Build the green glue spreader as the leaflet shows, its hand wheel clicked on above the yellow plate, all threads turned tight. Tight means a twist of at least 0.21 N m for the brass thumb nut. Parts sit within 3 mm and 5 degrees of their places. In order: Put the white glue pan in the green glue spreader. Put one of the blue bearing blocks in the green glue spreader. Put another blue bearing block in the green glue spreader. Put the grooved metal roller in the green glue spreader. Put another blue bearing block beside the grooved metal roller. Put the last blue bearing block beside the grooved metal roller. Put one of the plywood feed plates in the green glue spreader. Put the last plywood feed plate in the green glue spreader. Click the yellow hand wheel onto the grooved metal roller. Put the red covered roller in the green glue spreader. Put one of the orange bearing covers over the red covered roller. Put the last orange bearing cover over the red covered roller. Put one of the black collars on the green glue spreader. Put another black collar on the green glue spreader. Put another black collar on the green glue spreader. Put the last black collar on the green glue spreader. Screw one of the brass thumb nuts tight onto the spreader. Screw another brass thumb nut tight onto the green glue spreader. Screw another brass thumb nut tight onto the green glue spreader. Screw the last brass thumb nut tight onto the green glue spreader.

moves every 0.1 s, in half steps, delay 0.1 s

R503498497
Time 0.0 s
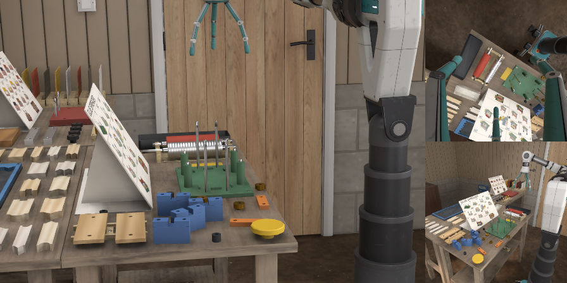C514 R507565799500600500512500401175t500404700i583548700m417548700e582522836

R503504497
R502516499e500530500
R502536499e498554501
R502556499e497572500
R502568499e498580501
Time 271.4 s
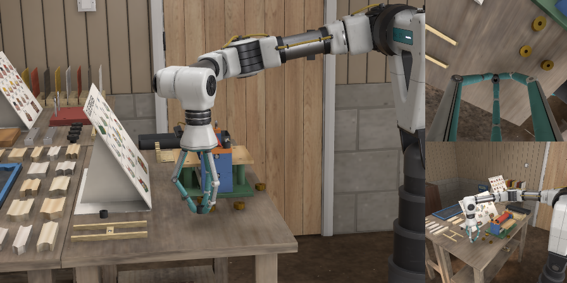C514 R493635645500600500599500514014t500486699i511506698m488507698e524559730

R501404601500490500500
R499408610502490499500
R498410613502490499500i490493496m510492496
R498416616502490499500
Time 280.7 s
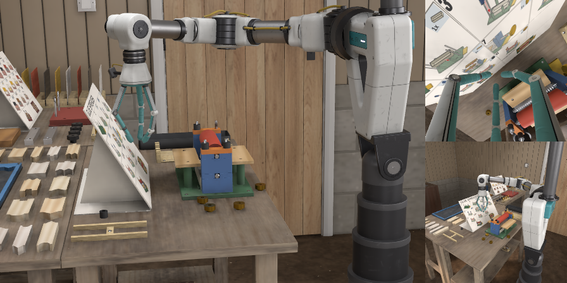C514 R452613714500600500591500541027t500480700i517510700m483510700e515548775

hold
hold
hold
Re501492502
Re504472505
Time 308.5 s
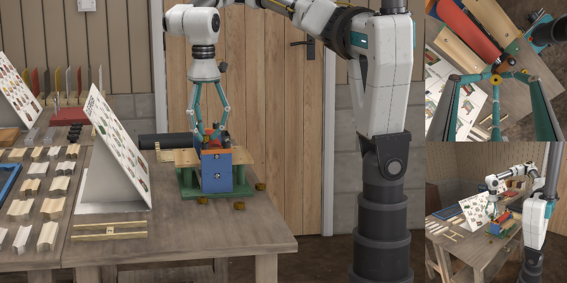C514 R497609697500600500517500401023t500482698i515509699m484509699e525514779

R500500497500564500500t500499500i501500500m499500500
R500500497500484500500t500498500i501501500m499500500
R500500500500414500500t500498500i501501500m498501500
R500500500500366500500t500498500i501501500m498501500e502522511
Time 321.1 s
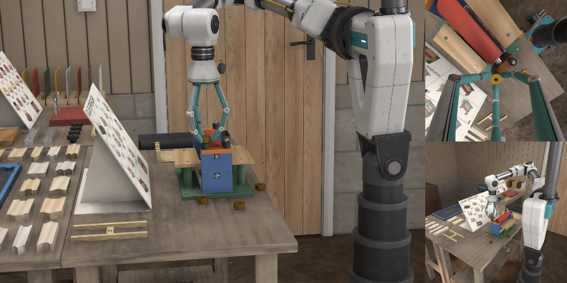C514 R496610697500600500518500402023t500482698i515509699m485508699e525515778

R504498499500564500500t500499500i501500500m499500500
R504498499500484500500t500499500i501501500m499501500
R503498497500414500500t500498500i502501500m499501500e501512507
R502498499500366500500t500498500i502501500m499501500
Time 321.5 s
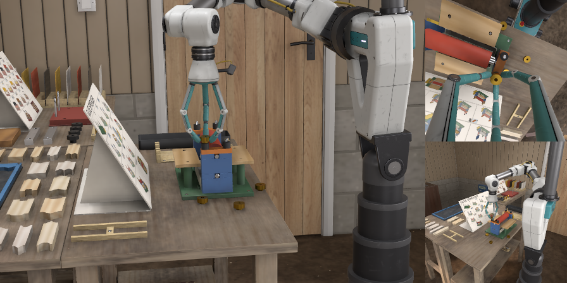C514 R496610697500600500506500400027t500480699i517510700m482509700e525515779

R502498499501344502500i502501500
R502498499501336502500t500501500e501520510
R502498499501334502500t500501500i502501500m498501500
R503498497500334500500t500499501
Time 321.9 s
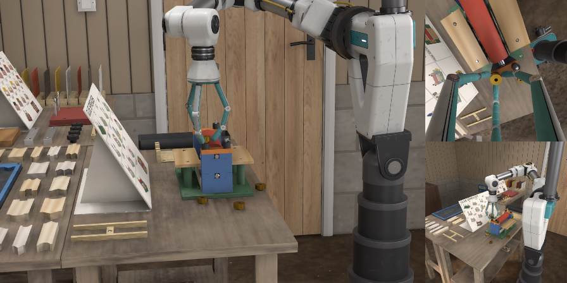C514 R496610697500600500579500438030t500479699i519511700m481510700e524518779

R503498497500334500500e501518507
R502498499501332502500m499501500
R502498499501332502500t500499500
R503498497501332502500e501514507
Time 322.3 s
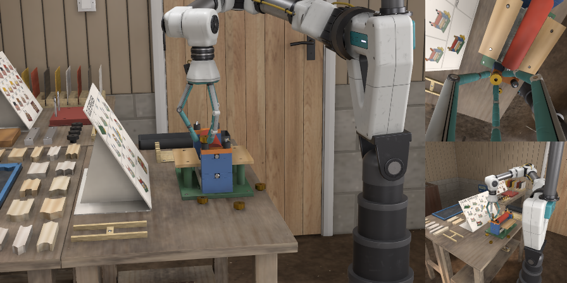C514 R496610697500600500597500522033t500477700i520511700m480511700e524520780

R503498497500332500500
R502498499500334500500
R503498497500334500500e501518507
R502498499501334502500
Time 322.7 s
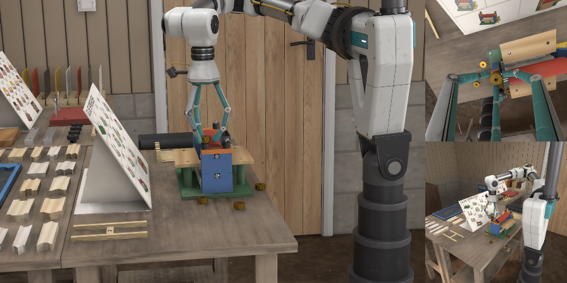C514 R496610697500600500544500590034t500477700i520511700m480512700e523523780

R503496497501332502500
R503498497501332502500e502516509
R502498499500332500500
R502498499500332500500e504514507
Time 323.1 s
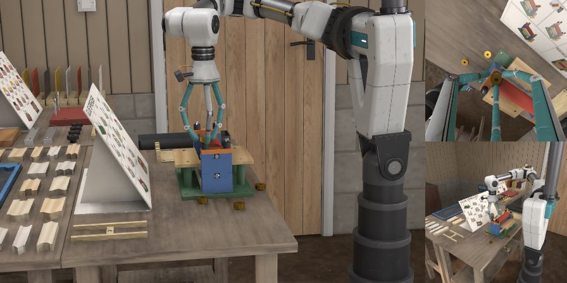C514 R496610697500600500458500591034t500477700i520511700m480512700e523524780

R502498499500332500500
R503496497500334500500e504512507
R503498497500334500500
R504498499501334502500e503510503
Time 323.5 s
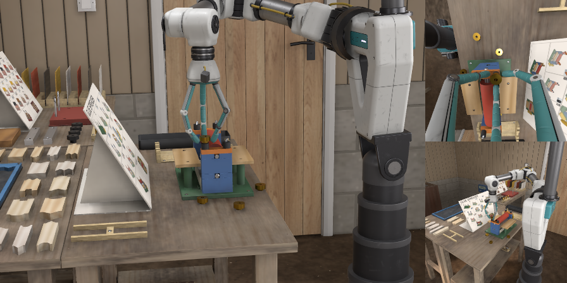C514 R496610697500600500401500513034t500477700i520511700m480512700e523526781

R502498499501332502500
R502498499501332502500
R502498499502340499500t500503500i497498500m504498500e502508506
R502498499502380499500t500505500i495497500m505497500
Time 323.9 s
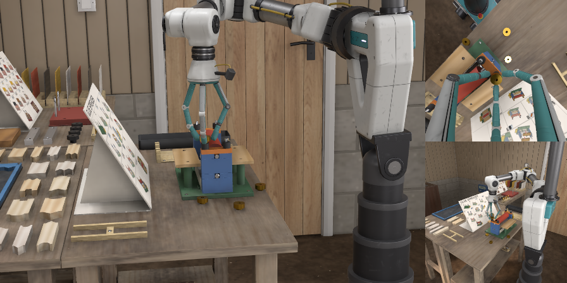C514 R496610697500600500420500440032t500477700i520511700m480511700e523528781

R503498497500428500500t500505500m505497500
R503496497t500501500i499500500m502499500
R503498497500488500500t500504499i494496498m507497498
Rt500508497i490493496m513494495
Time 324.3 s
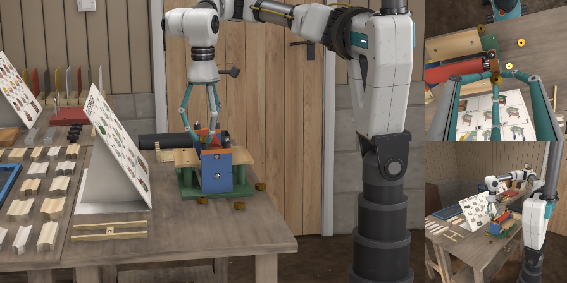C514 R496610697500600500443500418025t500481700i516510700m483509700e523528781

R503498497t500510496i486491494m516492494
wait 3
Rm515494495
R503496497500526500500
R503496497500574500500
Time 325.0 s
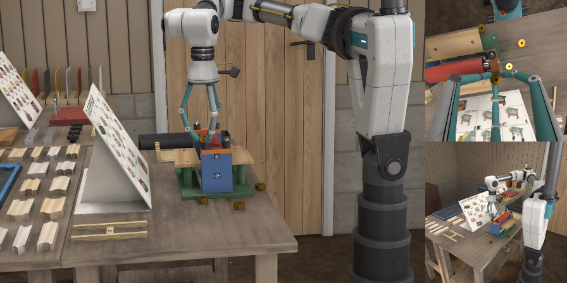C514 R496610697500600500442500419023t500483698i515510699m484508700e523528781

R503496497500620500500
R503496497500650500500e505492503
R503496497500662500500
R503496497500666500500
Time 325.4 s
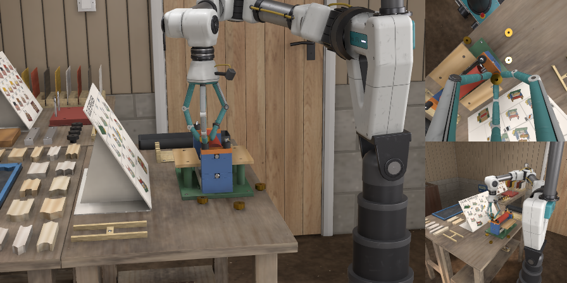C514 R496610697500600500403500474023t500483698i516509699m485509699e523527781

R503496497500666500500i485494495m513492495e505492503
R503496497500668500500
R502496496500668500500e504486499
R503496497500668500500
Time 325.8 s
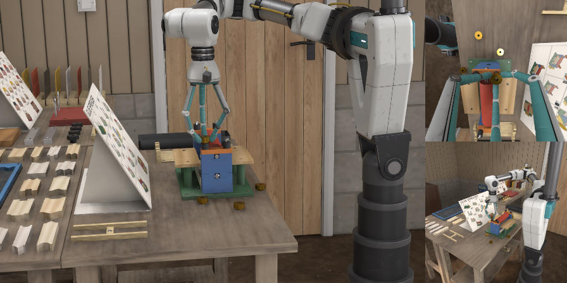C514 R496610697500600500419500559023t500483698i516509699m484508699e523526781

R500496497500668500500
R502496499500668500500e506490500
R502496499500668500500
R502496499500668500500
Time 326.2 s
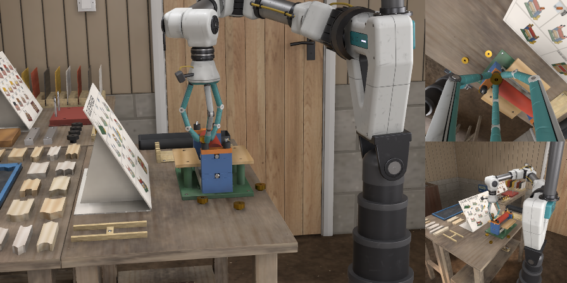C514 R496610697501600500496500600023t500483698i516509699m484508699e523524780

R502496499500668500500e507488502
R502496499500668500500
R502496499500668500500
R502496499500666500500e507488502
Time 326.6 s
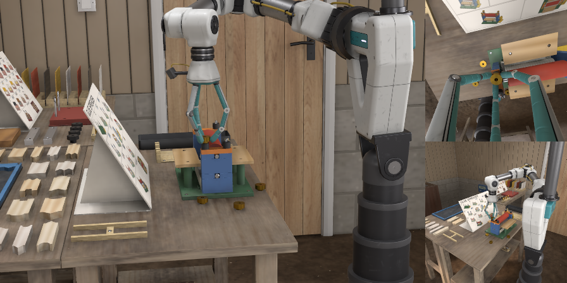C514 R496610697500600500575500566023t500483698i516509699m484508699e524522780

R503496500500666500500
R503494500500668500500e508482501
R503496500500668500500
R503494500500668500500e507482499
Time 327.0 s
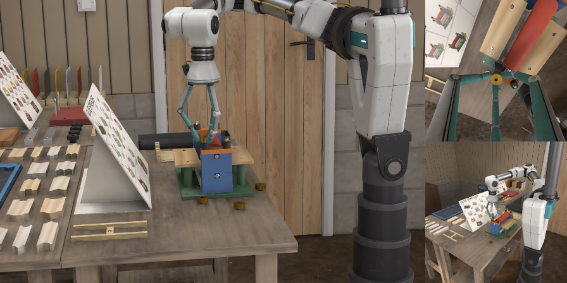C514 R496610697500600499599500483023t500483698i515509699m484508699e524519780

R503496500500668500500
R504494499500668500500e506482498
R504496499500668500500
R504494499499668498500e506480495
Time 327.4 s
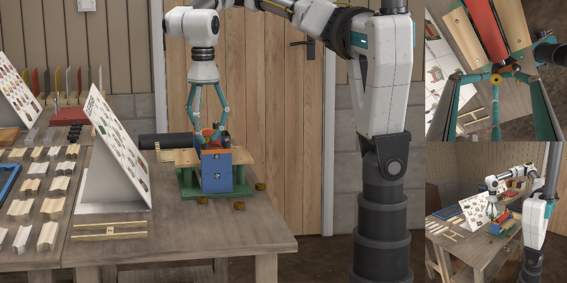C514 R496610697499600500549500413023t500483698i515509699m484508699e525516779

R504496499499642498500t500504499i493497498m507497498
R503496497500596500500t500501500i500500501m501500500
R503496497500524500500t500499500i501501500m499500500
R503496497500448500500t500498500i501501500m499500500
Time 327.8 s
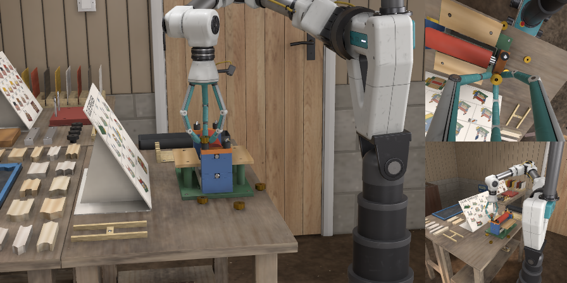C514 R496610697499600500491500400025t500482699i517510700m483509700e525514778

R503498497500388500500t500498499i502501499m498501499e502518511
R502498499500354500500t500498500
R502498499501340502500t500499500
R503498497501336502500t500499501i501501500m498502500e499520508
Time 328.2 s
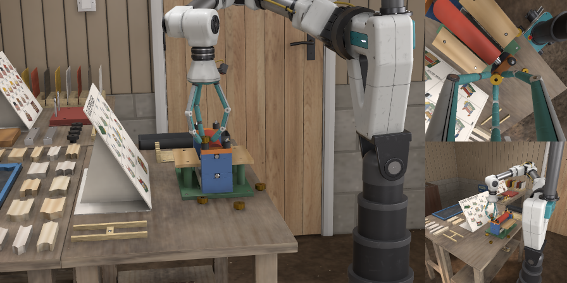C514 R496610697500600499562500422030t500479698i519511699m481510699e525517779

R503498497501334502500t500499500i501501500
R503498497500334500500t500498500m499501500
R503498497500334500500t500499500i501500500e501522510
R502498499500334500500t500499501
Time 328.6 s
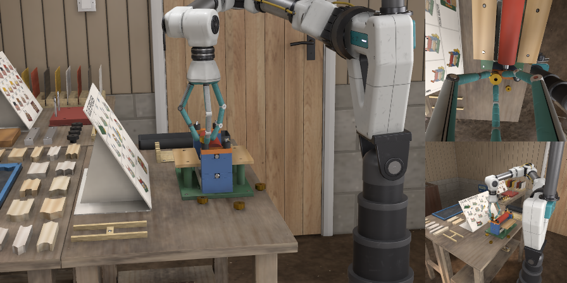C514 R496610697500600499599499487033t500477699i519512699m479511699e524520780

R502498499501334502500e501514507
R502498499501334502500
R502498499501334502500
R503498497500332500500e501518507
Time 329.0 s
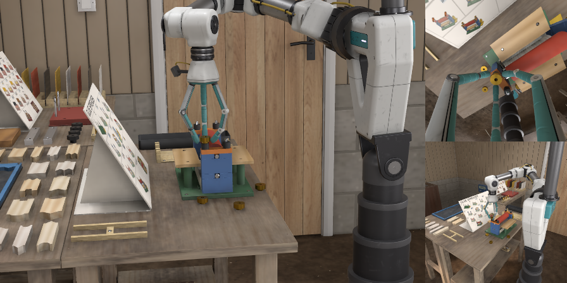C514 R496610697500600500565500576033t500477700i520512699m479511699e523522780

R503498497500332500500
R503498497500334500500e502510506
R503498497500334500500
R502498499500334500500
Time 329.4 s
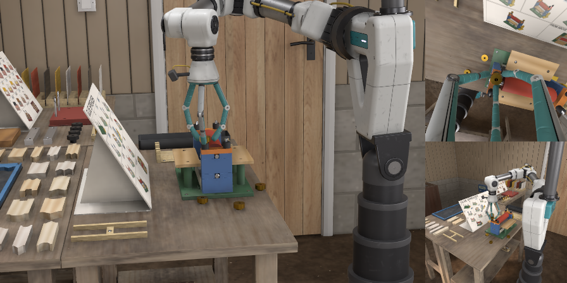C514 R496610697500600500492500600033t500477700i520512699m479511699e523523780

R502498499500334500500e502512506
R502498499500334500500
R503498497500334500500
R503496497500334500500
